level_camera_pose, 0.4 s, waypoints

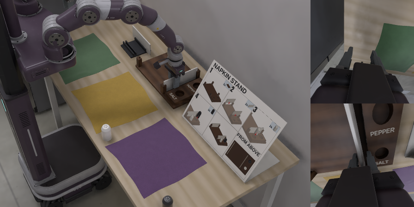R 88 1354 1446, -1 100 -2, 53 -1 -85, 29. L -458 1260 1923, -1 100 0, 53 0 -85, 56. Base. Camera 1404, 0 72 70, 100 0 0
R522839611499600498553499415029 L386815731499600500553500415056 B500500500

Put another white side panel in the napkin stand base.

R521826613500600499555499417029 L385815731
